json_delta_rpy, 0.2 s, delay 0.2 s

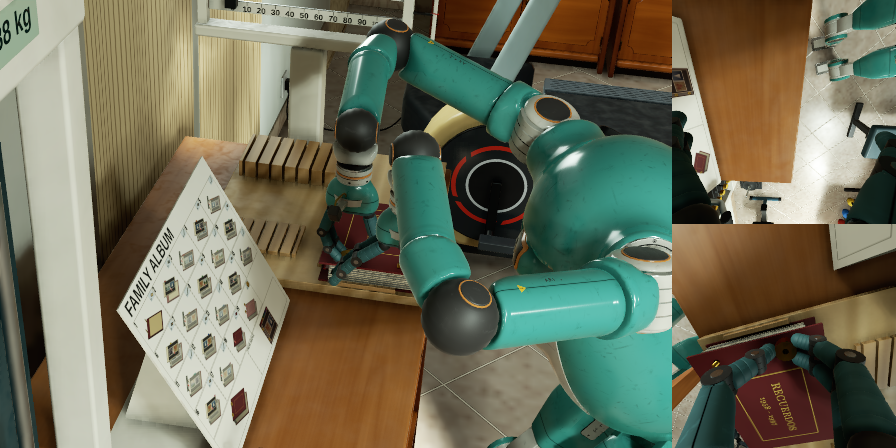R 426 -152 74, 0 0 -100, 87 -48 0, 16, tips 0 -17 145, 12 16 146, -12 16 146. L 381 69 149, 1 -1 -100, -96 29 -1, 126, tips 0 100 127, 12 -101 130, -12 -100 130. Base. Camera 691 1389 1104, -13 -84 -53, -99 12 5

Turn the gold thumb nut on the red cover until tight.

{"right": {"position": {"x": 0.4, "y": 0.6, "z": 0.3}, "rotation": {"roll": 0.0, "pitch": 0.0, "yaw": -23.7}, "grip": 0.00, "middle": {"middle_x": 0.0, "middle_y": -1.7, "middle_z": -0.5}}}
